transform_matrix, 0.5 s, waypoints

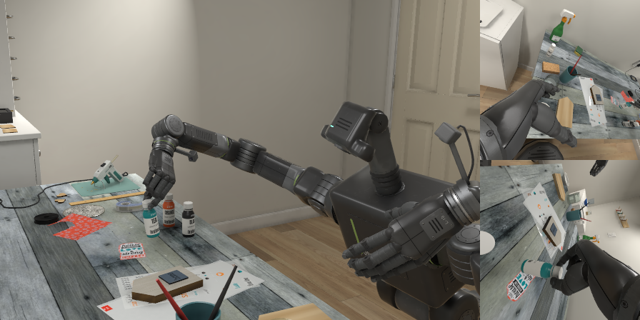R 577 -405 892, 57 0 -82, 0 100 0, 14, tips 15 24 124, 15 62 126, 6 44 70, -10 41 63, -22 39 57. L 431 241 998, -2 -88 -47, -90 -19 39, 96, tips 15 12 123, 21 -106 124, 4 -106 125, -13 -107 122, -28 -104 102. Camera 1010 806 1304, -49 -84 -23, -87 50 1
right matrix: -0.824 0.000 0.567 0.577 0.001 1.000 0.003 -0.405 -0.567 0.003 -0.824 0.892; gripper: 0.014; thumb: 0.015 0.024 0.124; index: 0.015 0.062 0.126; middle: 0.006 0.044 0.070; ring: -0.010 0.041 0.063; little: -0.022 0.039 0.057
left matrix: 0.438 -0.899 -0.018 0.431 -0.428 -0.191 -0.884 0.241 0.791 0.395 -0.468 0.998; gripper: 0.096; thumb: 0.015 0.012 0.123; index: 0.021 -0.106 0.124; middle: 0.004 -0.106 0.125; ring: -0.013 -0.107 0.122; little: -0.028 -0.104 0.102

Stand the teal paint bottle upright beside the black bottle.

right matrix: -0.740 -0.012 0.673 0.477 0.000 1.000 0.018 -0.357 -0.673 0.013 -0.740 0.882; gripper: 0.000; thumb: 0.016 0.027 0.124; index: 0.016 0.058 0.125; middle: 0.006 0.044 0.071; little: -0.021 0.039 0.056
left matrix: 0.437 -0.899 -0.020 0.432 -0.430 -0.189 -0.883 0.242 0.790 0.394 -0.469 0.998
